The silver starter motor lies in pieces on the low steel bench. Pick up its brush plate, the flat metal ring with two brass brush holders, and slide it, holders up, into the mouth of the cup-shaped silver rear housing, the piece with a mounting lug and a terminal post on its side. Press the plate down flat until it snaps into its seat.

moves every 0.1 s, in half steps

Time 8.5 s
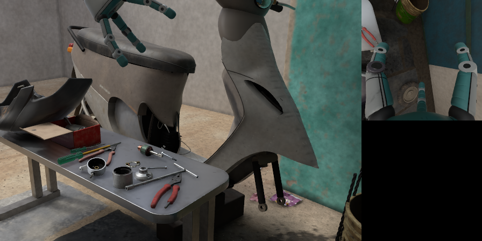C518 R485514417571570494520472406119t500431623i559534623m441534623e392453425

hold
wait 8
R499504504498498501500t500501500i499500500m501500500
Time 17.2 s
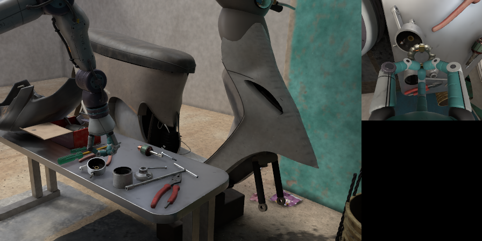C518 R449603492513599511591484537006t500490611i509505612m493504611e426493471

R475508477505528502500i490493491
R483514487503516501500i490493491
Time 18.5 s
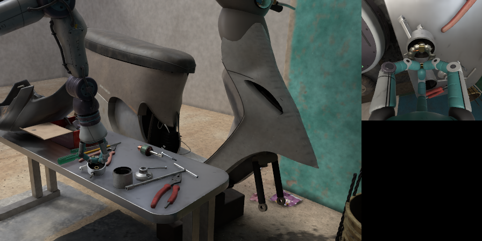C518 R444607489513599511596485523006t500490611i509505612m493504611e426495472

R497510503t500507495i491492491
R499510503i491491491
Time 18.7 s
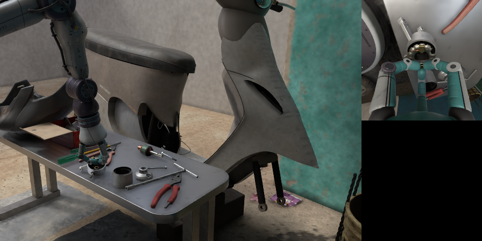C518 R444608489513599512596485523006t500490611i509505611m493504611e426496473

R499510503500498500500i491491491m506496496
R499510503i491491491m506496496
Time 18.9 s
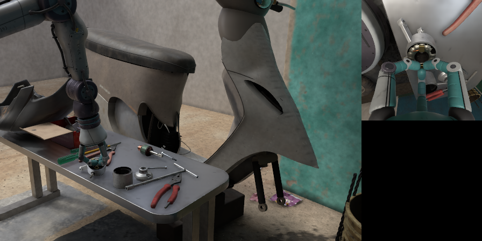C518 R444610490512599511596485524006t500490611i509505612m493504611e426497473

R499510503i491491491m506496496
R499508503i491491491m506496496
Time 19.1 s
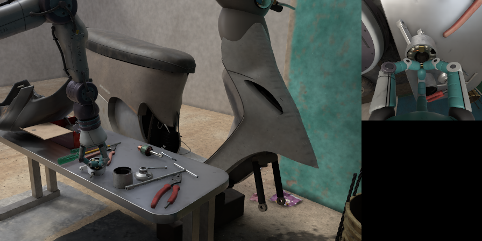C518 R444611490512599512596485524006t500490611i509505612m493504611e427498474

R497508503502498499500i491491491m506496496
R499508503i491491491m506496496
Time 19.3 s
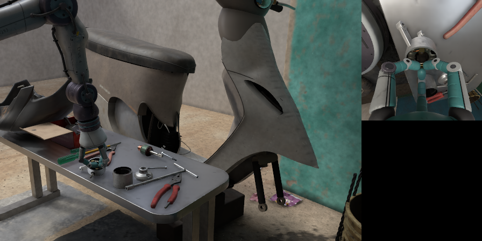C518 R443612491513598512596485525006t500490611i509505611m493504611e427499474

Ri491491491m506496496
R500500500500500500500i491491491m506496496
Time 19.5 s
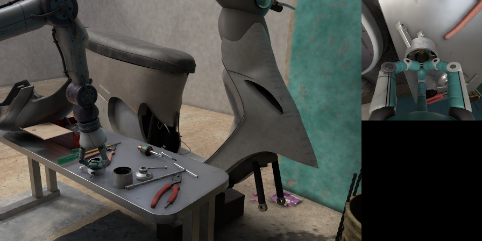C518 R444612491513598512596484525006t500490611i509505611m493504611e427500474

Ri491491491m506496496
Ri491491491m506496496
Ri491491491m506496496
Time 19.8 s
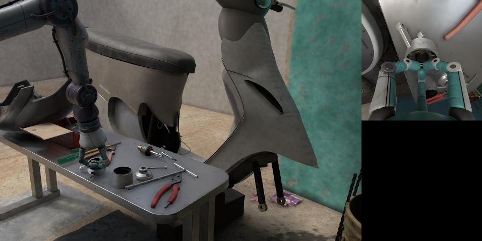C518 R443612491513598512596485525006t500490611i509505611m493504611e427500474

Rt500505497i494494495m504497498
Rt500501499i499499499m501500499
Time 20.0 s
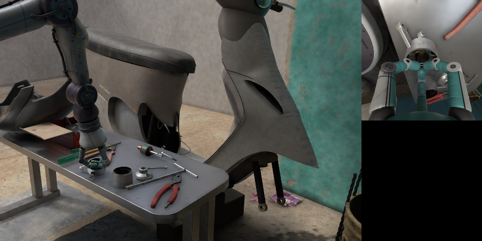C518 R443612491513598512596485525006t500490611i509505611m493504612e427500474

Rt500498500i502501500m498501500
Rt500496500i504502500m496502500
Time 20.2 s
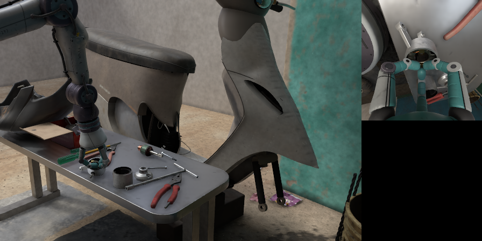C518 R444612491513598512596485525007t500489611i509505611m492505611e427500474

Rt500494500i505503500m493504500
Rt500496500
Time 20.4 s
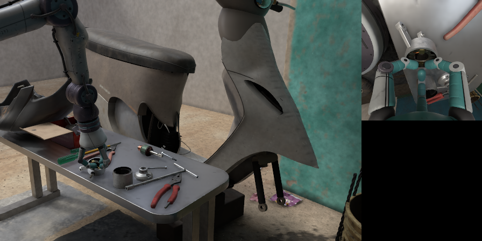C518 R444612491513598512596485525015t500485611i512507611m488507611e427500474

hold
hold
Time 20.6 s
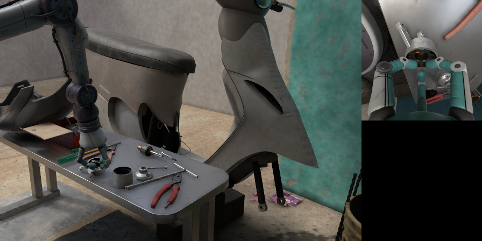C518 R444612491513598512596485525018t500484611i513508611m486508611e427500474

hold
hold
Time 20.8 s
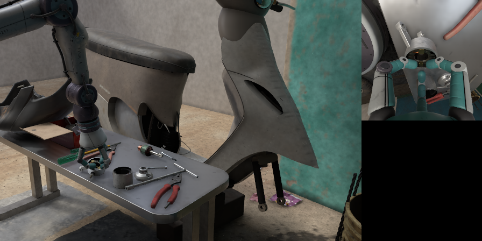C518 R444612491513598512596485525019t500484611i514508611m486508611e427500474

R499498498
R499494498t500500501
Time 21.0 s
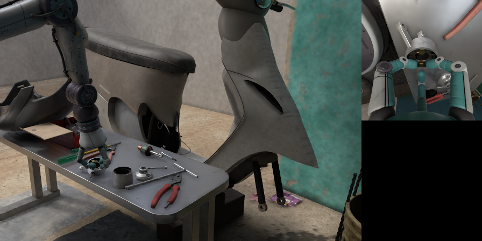C518 R443612491513598512596485525019t500484611i514508611m486508611e427500474

R499490498500498500500
R499486498498490501500
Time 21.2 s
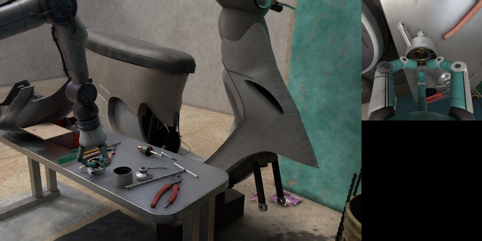C518 R443611491513598512595484525019t500484611i514508611m486508611e426499474

R497484499496482501500
R494482502494474500500
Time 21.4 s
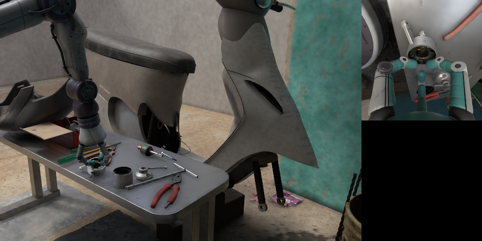C518 R443609491512599511594485532019t500484612i514508611m486508611e426497474

R491482503494466500500
R491486503492464501500
